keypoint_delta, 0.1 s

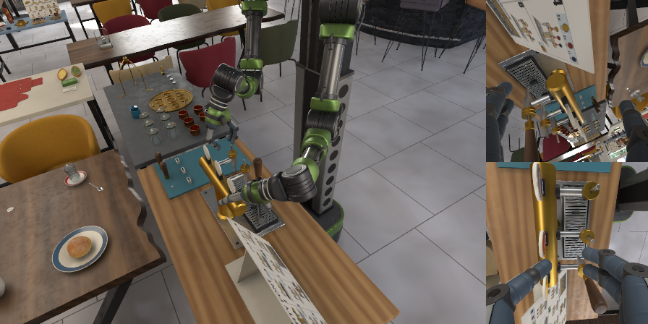R -121 653 861, 8 100 4, 82 -9 56, 37, tips 0 -27 145, 12 27 146, -12 27 147. L -53 710 614, -37 84 40, -93 -35 -11, 126, tips 0 75 146, 12 -74 147, -12 -74 147. Base. Camera 1003, -5 66 75, 100 8 0

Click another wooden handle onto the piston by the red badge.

R443515536493500503507499497t500499500i500500500m500500500 L500500500t500500499i500500500m500499500 B500500500
